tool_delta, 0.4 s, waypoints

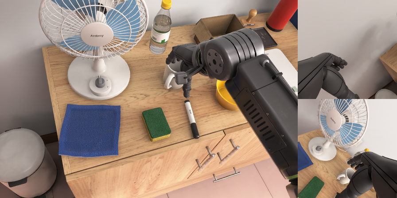R 123 465 365, 0 100 0, -33 0 94, 81, tips 13 -10 103, 18 89 104, 3 89 105, -11 90 102, -24 88 86. L -361 375 419, 0 100 0, 33 0 -94, 81, tips 13 10 103, 18 -89 104, 3 -90 105, -11 -90 102, -24 -88 86. Camera 731, 10 84 54, 99 -12 0

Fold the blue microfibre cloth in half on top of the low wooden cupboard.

R529504512499501482470t500519501i500480501m500480500r500480500l500488505 L500500500
